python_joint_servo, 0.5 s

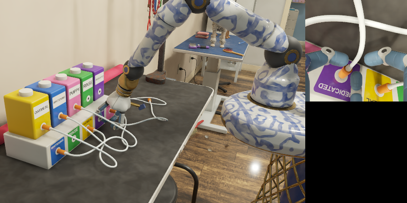R joints -5 57 -18 97 48 11 -114, 622 -102 36, 34 -13 -93, 41 91 2, 26, tips 0 -21 133, 19 11 133, -18 11 132. Torso joints 584. Base. Camera 529 910 582, -6 -91 -40, -100 4 7
arm.servo_j([-0.096, 0.993, -0.320, 1.684, 0.836, 0.195, -1.982])
arm.gripper.move(0.026)
arm.move_thumb(0.000, -0.021, 0.133)
arm.move_index(0.019, 0.011, 0.133)
arm.move_middle(-0.018, 0.011, 0.132)
torso.move(0.584)
base.move(0.000, 0.000, 0.000)

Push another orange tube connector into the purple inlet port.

arm.servo_j([-0.068, 0.990, -0.287, 1.691, 0.839, 0.165, -2.003])
arm.gripper.move(0.016)
arm.move_thumb(0.000, -0.017, 0.133)
arm.move_index(0.014, 0.007, 0.133)
arm.move_middle(-0.014, 0.008, 0.132)
